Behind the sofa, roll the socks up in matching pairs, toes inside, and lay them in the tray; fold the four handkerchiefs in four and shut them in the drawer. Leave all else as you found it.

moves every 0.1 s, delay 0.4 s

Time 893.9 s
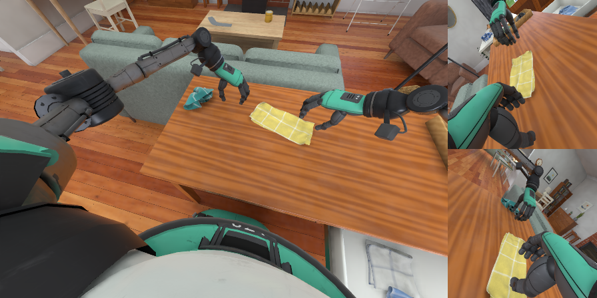C561 R567598328482597516428475565045t515516625i521577626m504577626r488578622l473580610e625547228 L505608365502600499403502522055t515488624i521418625m504418625r487417622l472415609e428555310 E515554

B495492435
B496493439
B497495450
B498497465
B499498483
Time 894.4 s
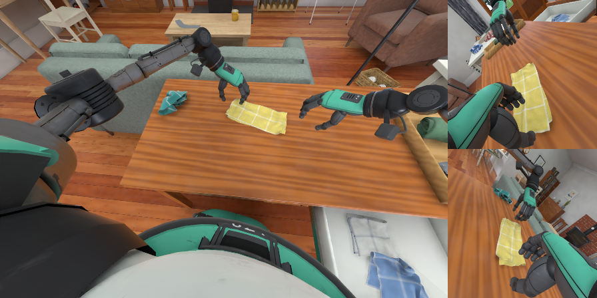C561 R567599328482597516428475565045t515516625i521577626m504577626r488578622l473580610e624547231 L505608365502600499403502522055t515488624i521418625m504418625r487417622l472415609e426555309 E515554

hold
hold
hold
hold
L502508501500501501500
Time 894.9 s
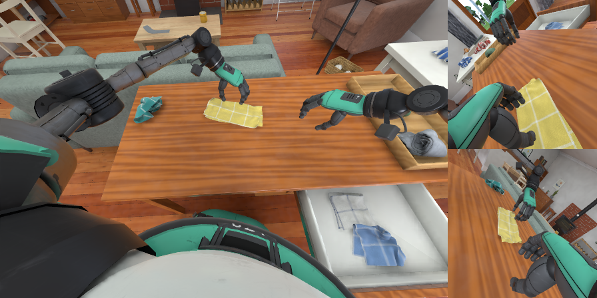C561 R567599328481597516428475565045t515516625i521577626m504577626r488578622l473580610e625547228 L505608365502600499403502522055t515488624i521418625m504418625r487417622l472415609e428555310 E515554

L504516503501502501500
L504520503501502501500
L503520502501502501500
L502520501
L502518500
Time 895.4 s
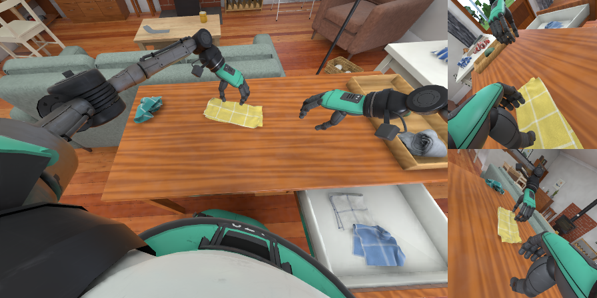C561 R567598328482597516428475565045t515516625i521577626m504577626r488578622l473580610e625547228 L506609365502600499403502523055t515488624i521418625m504418625r487417622l472415609e429556310 E515554

L501512500
hold
hold
hold
hold
